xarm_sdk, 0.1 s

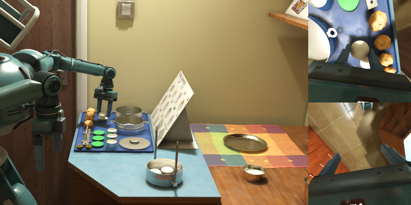R 332 -259 275, 1 1 -100, 0 100 1, 110. L 209 687 65, -5 -16 -98, -95 31 0, 47. Base. Camera 786 -1288 797, -15 94 -31, 98 18 5
right.set_servo_cartesian([332.3, -259.0, 274.7, 179.6, 0.3, -180.0])
right.set_gripper_position(850)
left.set_servo_cartesian([209.0, 687.3, 65.1, 180.0, -10.0, -108.2])
left.set_gripper_position(361)
base.move(0.0, 0.0, 0.0)

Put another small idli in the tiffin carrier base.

right.set_servo_cartesian([332.4, -259.1, 274.6, 179.6, 0.3, -180.0])
left.set_servo_cartesian([232.5, 654.4, 95.2, 180.0, -10.0, -107.3])
left.set_gripper_position(341)
base.move(-0.2, 0.0, 0.0)
